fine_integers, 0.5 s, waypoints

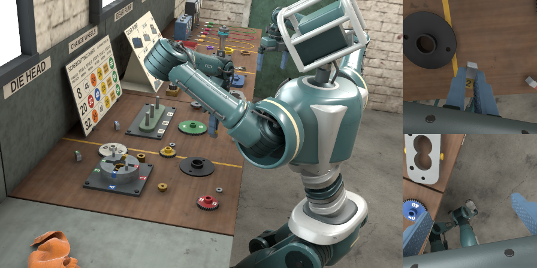R 430 -417 179, 0 0 -100, -36 -93 0, 110. L 318 81 104, 1 1 -100, 24 -97 -1, 12. Base. Camera -447 1123 760, 54 -70 -47, -75 -65 9
43029,-41718,17931,-30829,5826,40,11000,31757,8098,10372,-31121,-3769,-113,1225,0,0,0

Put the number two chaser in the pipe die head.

43047,-41670,17995,-30835,5825,32,11000,35602,17595,13615,-28283,-13546,-193,0,-7,-7,0
